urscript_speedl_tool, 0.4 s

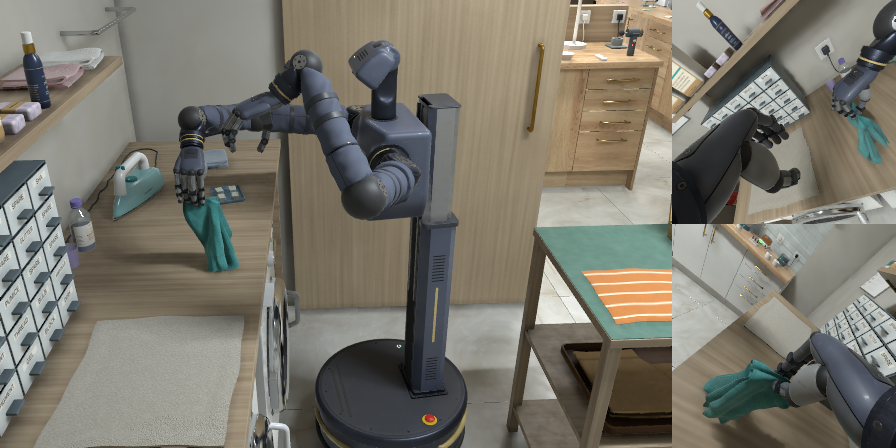R -357 685 1481, 2 98 -20, 10 -20 -97, 3, tips 16 33 124, 22 51 126, 4 52 127, -13 47 122, -28 88 110. L -206 492 1357, -18 98 -3, 97 18 16, 46, tips 15 -16 124, 21 -77 125, 4 -78 125, -12 -78 122, -27 -80 109. Base. Camera 1774, 0 45 89, 100 1 0

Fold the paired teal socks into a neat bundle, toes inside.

speedl(in_tool([0.000, -0.132, 0.087, -0.22, 0.02, -0.01]), a=5) # right
rq_move(255) # right
set_thumb([0.000, 0.000, 0.000]) # right
set_index([0.000, 0.000, 0.000]) # right
set_middle([0.000, 0.000, 0.000]) # right
set_ring([0.000, 0.000, 0.000]) # right
set_little([0.000, 0.000, 0.000]) # right
speedl(in_tool([0.000, 0.000, 0.000, 0.00, 0.00, 0.00]), a=5) # left
rq_move(132) # left
set_thumb([0.000, 0.000, 0.000]) # left
set_index([0.000, 0.000, 0.000]) # left
set_middle([0.000, 0.000, 0.000]) # left
set_ring([0.000, 0.000, 0.000]) # left
set_little([0.000, 0.000, 0.000]) # left
set_base([0.000, 0.000, 0.000])
